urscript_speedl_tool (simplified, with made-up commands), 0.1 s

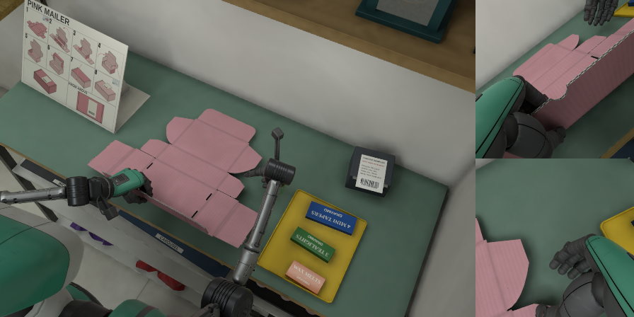R 67 1138 672, -64 70 32, 77 59 24, 50, tips 15 14 125, 21 79 126, 4 80 126, -12 80 122, -27 82 109. L -247 1136 597, 26 96 3, -68 21 -71, 0, tips 16 -39 121, 19 -53 125, 3 -49 124, -13 -47 121, -28 -49 109. Base. Camera 1208, 1 84 54, 100 -1 0

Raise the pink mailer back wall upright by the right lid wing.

right: speedl(in_tool([0.007, 0.016, 0.004, 0.28, 0.42, 0.54]), a=5)
right: rq_move(122)
right: set_thumb([0.000, 0.000, 0.000])
right: set_index([0.000, 0.000, 0.000])
right: set_middle([0.000, 0.000, 0.000])
right: set_ring([0.000, 0.000, 0.000])
right: set_little([0.000, 0.000, 0.000])
left: speedl(in_tool([0.023, 0.031, -0.072, -0.03, 0.22, -0.05]), a=5)
left: rq_move(255)
left: set_thumb([0.000, 0.000, 0.000])
left: set_index([0.000, 0.000, 0.000])
left: set_middle([0.000, 0.000, 0.000])
left: set_ring([0.000, 0.000, 0.000])
left: set_little([0.000, 0.000, 0.000])
set_base([0.000, 0.000, 0.00])
